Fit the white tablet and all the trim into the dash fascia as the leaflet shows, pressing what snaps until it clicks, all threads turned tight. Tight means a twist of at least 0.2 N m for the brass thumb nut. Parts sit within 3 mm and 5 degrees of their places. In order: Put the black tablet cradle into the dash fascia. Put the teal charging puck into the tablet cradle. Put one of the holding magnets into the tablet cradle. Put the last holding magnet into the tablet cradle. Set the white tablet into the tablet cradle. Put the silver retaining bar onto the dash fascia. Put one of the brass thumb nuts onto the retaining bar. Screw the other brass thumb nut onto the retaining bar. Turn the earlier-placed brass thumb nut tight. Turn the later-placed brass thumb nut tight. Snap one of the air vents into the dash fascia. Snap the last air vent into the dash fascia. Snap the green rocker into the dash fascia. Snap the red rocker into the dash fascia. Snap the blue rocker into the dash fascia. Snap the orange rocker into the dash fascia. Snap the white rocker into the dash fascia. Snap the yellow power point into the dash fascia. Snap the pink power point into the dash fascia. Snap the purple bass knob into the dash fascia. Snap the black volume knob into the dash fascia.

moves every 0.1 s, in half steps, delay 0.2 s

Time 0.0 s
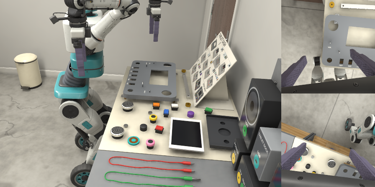C532 R443617487500600500486500599128e487565546 L521627616500600500514500401128e478572676

hold
R500496500 L500496500
R500482500e500482500 L500482500e500482500
R500466500e500464500 L500466500e500464500
R500454500e500456500 L500454500e500456500
R500448500e497456500 L500448500e499456499
R500452500e497458500 L500452500e499458499
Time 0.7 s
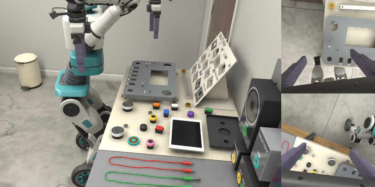C532 R443610487500600500486500599128e487558546 L521620616500600500514500401128e477566676

R500460500e500460500 L500460500e500460500
R500462500e500460500 L500462500e500460500
R500468500e503462500 L500468500e501462501
R500482500e503472500 L500482500e501470504
Le501488504
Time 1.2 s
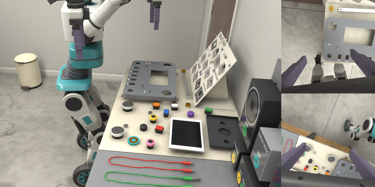C532 R443599487500600500486500599128e487547546 L521608616500600500514500401128e477555676

R500500500 L500500500
hold
hold
hold
hold
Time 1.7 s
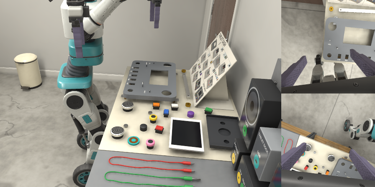C532 R443598487500600500486500599128e487545546 L521608616500600500514500401128e478553676

R499502501501500501500
R496504504504500504500
R493508507504500507500
R491510511507498510500e516518494
R488510514509498513500e520524490
R484512515511498515500e520528487
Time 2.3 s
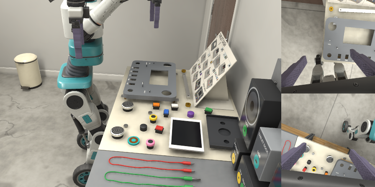C532 R442599488496600503486497599128e489547545 L521608616500600500514500401128e478553676

R479514519513500518500e522532485
R478514523516500521500e525536486
R473512527517500522500e526540484
R470512530519500523500e526548481
R469508531520502525500e526554479
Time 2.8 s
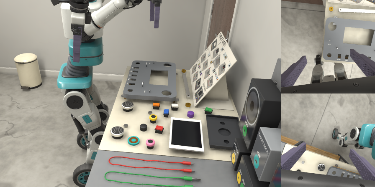C532 R436603494479597515487482597128e495557541 L521608616500600500514500401128e478553676

R466504534523504528500e525558474
R464500538524506529500e522562474
R464494541527508530500e520568471
R465486545527510530500e516570470
R468480548528512531500e511576468
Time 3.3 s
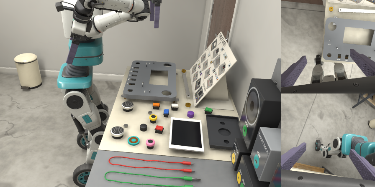C532 R426604505455580539500457590128e502573534 L521608616500600500514500401128e478553676

R472476550528514531500e506582465
R477470548528518531500e500580465
R484464550528522531500e493580463
R491458552527526530500e483584458 Le500500500
R501454551526528528500e478584458
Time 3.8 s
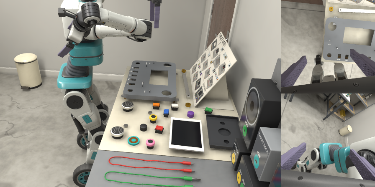C532 R419598517444554562525439575128e503595525 L521608616500600500514500401128e478553676

R510454550524532527500e469582458
R520456549521536526500e462576456
R530456548517538525500e457570456
R542460543513540523500e447568454
R551464538510542523500e443558455
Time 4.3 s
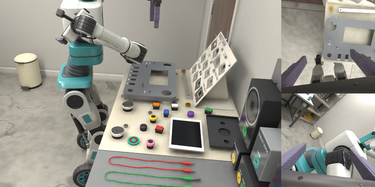C532 R423584533460521589564437544128e493617513 L521608616500600500514500401128e478553676

R558470534506544522500e437550455
R565478530499544520500e431544454
R570488526495544518500e431532457
R576496520489544515500e428524457
R587504521480542505500e426510454
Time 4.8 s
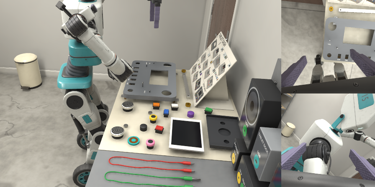C532 R440577542496514599586451511128e475630500 L521608616500600500514500401128e478553676

R597514526466532490500e433490456
R594522528457518477500e448476461
R585528528455506471500e459466467
R578532523453496470500e467460470
R574536519453490472500e473454473
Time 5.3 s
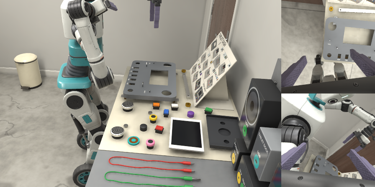C532 R465581548523543587582443507128e459627489 L521608616500600500514500401128e478553676

R572542513453486475500e476450476
R569546507453484478500e474446478
R565552503453480481500e477444481
R561558496454476485500e481440485
R557558491457476491500
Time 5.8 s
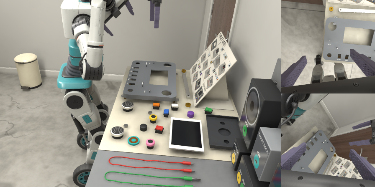C532 R483592551524571566566438542128e451612482 L521608616500600500514500401128e478553676

R550554487463482498500
R545546484470488503500
R539542478476492506500
R534542472478496506500e484446501
R531542466478498506500e483448502
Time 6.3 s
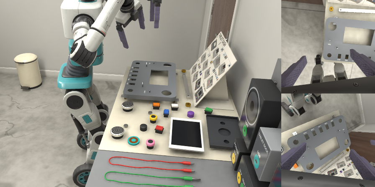C532 R498608547514591538554461574128e446593480 L521608616500600500514500401128e478553676

R526540460480500505500e481446506
R522540456481500506500e481452506
R518536451483500505500e483456508
R514534450483500505500e484458509
R508528449483500505500e485460511
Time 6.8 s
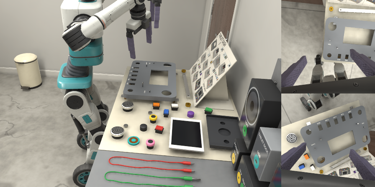C532 R504619536508597522555478580128e441579482 L521608616500600500514500401128e478553676

R505526449486500505500e485464511
R502522452487500504500e485468511
R501518456487502504500e487472509
R499514460487502504500e492474510
R499512466490500504500e491478508
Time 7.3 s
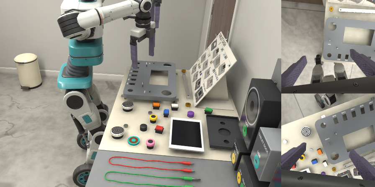C532 R506626522503600508556492583128e437570484 L521608616500600500514500401128e478553676

R498510472493500501500e493484507
R498508477494500503500e494488505
R498504486496500501500e496492504
R499502493e496496501
hold
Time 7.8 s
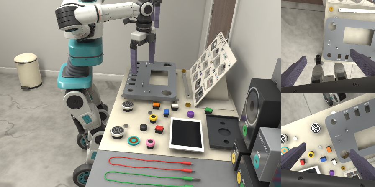C532 R505629514500600501556500583128e435566486 L521608616500600500514500401128e478553676

hold
R500500500
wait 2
B500500504
B500500511
B500500518
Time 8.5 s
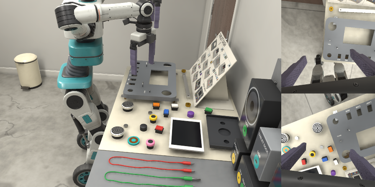C532 R505629514500600500556500583128e436565486 L521608616500600500514500401128e477553677

B500500525
R501500501 B500500532
B500500539
L500500503 B500500545
B500500550
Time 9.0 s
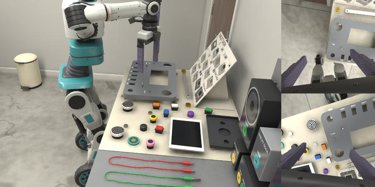C532 R514629523500600500548500588128e449565490 L520608627500600500524500403128e470553683

B500500555
R501500501 B500500561
B500500566
B500500570
B500500573
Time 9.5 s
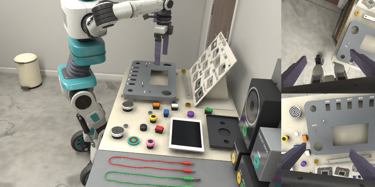C532 R531629547500600500528500596128e476565502 L515608650500600500544500410128e453553695

B500500576
B500500578
L499500501 B500500580
R499500501 B500500581
B500500582
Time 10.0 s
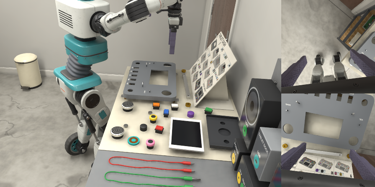C532 R546630585500600500499500600128e507565526 L500608679500600500568500427128e427553704

L500500500 B500500581
B500500581
B500500580
B500500577
B500500574
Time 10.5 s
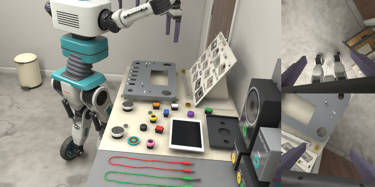C532 R548630629500600500468500595128e529565560 L475608703500600500587500452128e398553705

B500500572
B500500568
B500500564
B500500559
R501500499 B500500554
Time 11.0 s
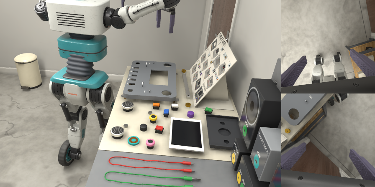C532 R538630666500600500443500582128e540565594 L448608718500600500597500478128e374553698

L501500499 B500500548
B500500542
B500500536
B500500529
B500500522
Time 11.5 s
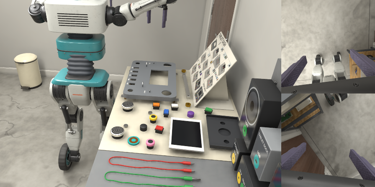C532 R526630689500600500428500570128e541565618 L428608723500600500600500497128e360553690

R501500499 L503500500 B500500516
B500500509
R501500499 B498500502
B492500499
B482500500
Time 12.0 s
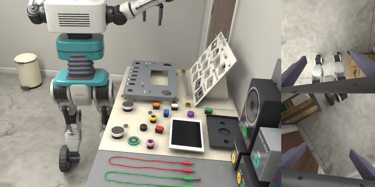C532 R521630697500600500424500565128e541565624 L421608724500600500600500503128e356553687

B472500500
B463500500
B454500500
B447500500
B442500500
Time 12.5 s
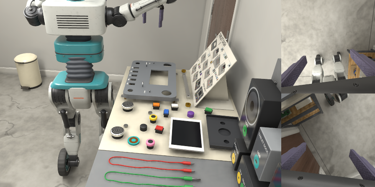C532 R522630682500600500424500565128e541565607 L422608710500600500600500503128e357553670

B438500500
B435500499
B434500499
B434500500
B436500500
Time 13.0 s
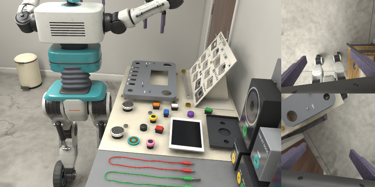C532 R523630648500600500424500565128e542565571 L423608675500600500600500503128e358553636

B439500500
B444500500
B450500500
B457500499
B465500499
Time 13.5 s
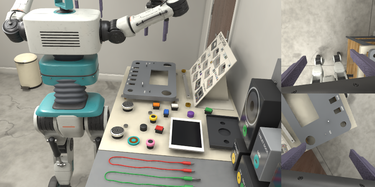C532 R524629614500600500424500565128e543565539 L424608641500600500600500503128e359553603

B474500500
B484500500
B493500500
B499500496
B501500488
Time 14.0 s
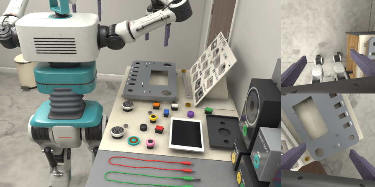C532 R524629598500600500424500565128e543565526 L424608626500600500600500503128e359553590

B500500478
B499500468
R502498496 L503500497 B499500459
B500500451
B500500445
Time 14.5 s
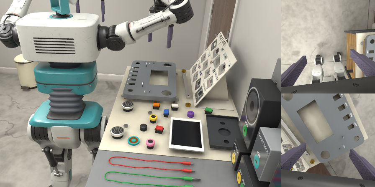C532 R530629589500600500430500571128e544565513 L433608625500600500600500495128e367553595

B500500438
B500500432
R501502499500502500500 L501498499 B500500428
B500500425
B500500423
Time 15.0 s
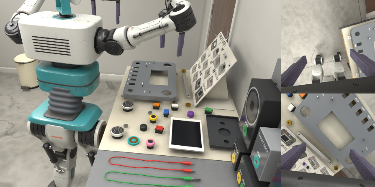C532 R545629556500600500452500587128e539566481 L461608616500600500595500469128e388553604

L500500500 B500500421
R499498499 B500500421
B500500423
B500500425
R500500500 B500500429
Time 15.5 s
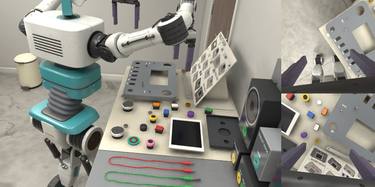C532 R551629518500600501477499597128e522566445 L486608599500600500583500444128e415553608

B500500433
B500500439
B500500446
R500500503 B500500454
B500500461
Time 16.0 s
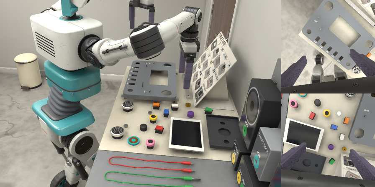C532 R547629483500600501503499600128e501566420 L505608578500600500566500425128e438553604

L500500503 B500500470
B500500479
B500500489
R501500501 L499500501
hold
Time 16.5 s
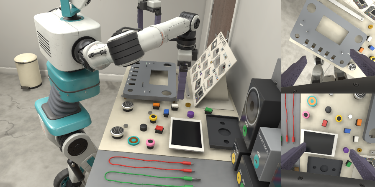C532 R542629467500600500515499599128e490566411 L512608566500600500556500417128e447553601

hold
R500500500 L500500500
R500500500500498500500
hold
hold
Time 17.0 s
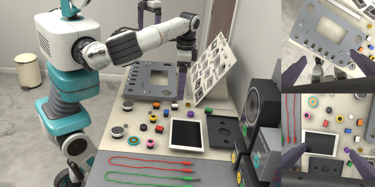C532 R542629467500600500515500599128e491565412 L512608566500600500556500417128e446553602

hold
R501502499
R504504496503504500500
R508506490506506500500
R510508488507506502500e499524487
R512512486507508502500e503534486
R515518487507508502500e502536485
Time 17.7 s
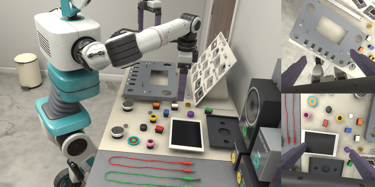C532 R543630466500600503517497598128e490569410 L512608566500600500556500417128e447553602

R518524487510508502500e505540487
R517528489511508503500e505544487
R519530491510508505500e510548491
R520534498510506505500e513548494
R521538505510506505500e517550498
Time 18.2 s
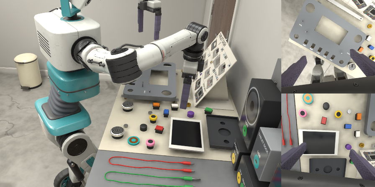C532 R548637462497599514526487596128e492580406 L512608566500600500556500417128e447553602

R522540509508504506500e525554504
R523540517507500505500e531550510
R524538524504498504500e536542516
R526536528503496503500e537536520
R527532532500494503500e539530524
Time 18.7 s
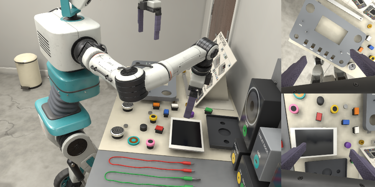C532 R554647465493597521529481594128e499594408 L512608566500600500556500417128e446553602

R527526532497494500500e541526530
R530518532496494498500e540514532 Le501498499
R530512530493492498500e541504533
R535504530490490495500e541494539 Le497496500
R534500526489492494500e535490536
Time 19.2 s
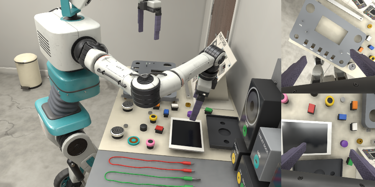C532 R561654473490598520524483596128e510599416 L512608566500600500556500417128e447553602

R533494518488494492500e528486531 Le501506501
R529492514488494492500e523480531
R528486510490496492500e521484526
R525486507490496492500e515482522
R521488502490498492500e513484518
